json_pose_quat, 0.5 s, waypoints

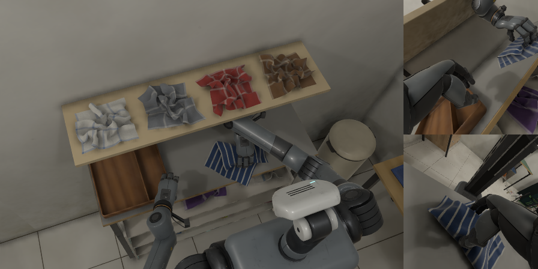R 531 -153 29, 15 -2 -99, -97 17 -15, 68, tips 17 5 124, 28 90 125, 6 89 125, -16 87 121. L 471 168 78, 41 -20 -89, -81 37 -46, 26, tips 16 -26 123, 25 -68 125, 6 -68 124, -14 -68 121. Base. Camera -73 291 1501, 44 -19 -88, -34 -94 3
{"right": {"position": [0.531, -0.153, 0.029], "rotation": [0.050, -0.641, 0.764, -0.054], "gripper": 0.068, "thumb": [0.017, 0.005, 0.124], "index": [0.028, 0.090, 0.125], "middle": [0.006, 0.089, 0.125], "ring": [-0.016, 0.087, 0.121]}, "left": {"position": [0.471, 0.168, 0.078], "rotation": [0.123, -0.522, 0.820, -0.201], "gripper": 0.026, "thumb": [0.016, -0.026, 0.123], "index": [0.025, -0.068, 0.125], "middle": [0.006, -0.068, 0.124], "ring": [-0.014, -0.068, 0.121]}, "base": [0.000, 0.000, 0.000]}

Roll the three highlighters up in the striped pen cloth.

{"right": {"position": [0.541, -0.156, 0.030], "rotation": [0.055, -0.700, 0.710, -0.054], "gripper": 0.053, "thumb": [0.017, 0.012, 0.124], "index": [0.028, 0.087, 0.125], "ring": [-0.016, 0.085, 0.121]}, "left": {"position": [0.471, 0.167, 0.078], "thumb": [0.017, -0.026, 0.123], "index": [0.025, -0.067, 0.125]}}
